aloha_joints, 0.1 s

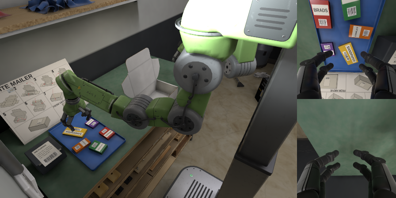R joints 40 -9 61 61 54 -115 -89, 511 -467 126, 41 0 -91, -1 100 0, 35, tips 18 -26 147, 18 25 146, -18 25 146, -18 -25 146. L joints 14 6 56 46 42 -118 -64, 605 322 106, 21 1 -98, -1 100 1, 69, tips 18 43 147, 18 -43 147, -18 -43 146, -18 43 146. Torso joints 747. Base. Camera -62 591 727, 49 -61 -62, -79 -61 -4
[0.250, 0.099, 0.972, 0.806, 0.729, -2.052, -1.116, 0.55, 0.018, 0.043, 0.147, 0.018, -0.043, 0.147, -0.018, -0.043, 0.146, -0.018, 0.043, 0.146, 0.700, -0.157, 1.057, 1.068, 0.938, -2.004, -1.554, 0.28, 0.018, -0.026, 0.147, 0.018, 0.025, 0.146, -0.018, 0.025, 0.146, -0.018, -0.025, 0.146, 0.747, 0.000, 0.000, 0.000]

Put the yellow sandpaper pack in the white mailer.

[0.247, 0.084, 0.985, 0.816, 0.731, -2.059, -1.109, 0.55, 0.018, 0.043, 0.147, 0.018, -0.043, 0.147, -0.018, -0.043, 0.146, -0.018, 0.043, 0.146, 0.708, -0.161, 1.060, 1.071, 0.946, -2.007, -1.558, 0.28, 0.018, -0.026, 0.147, 0.018, 0.025, 0.146, -0.018, 0.025, 0.146, -0.018, -0.025, 0.146, 0.747, 0.020, 0.019, 0.002]
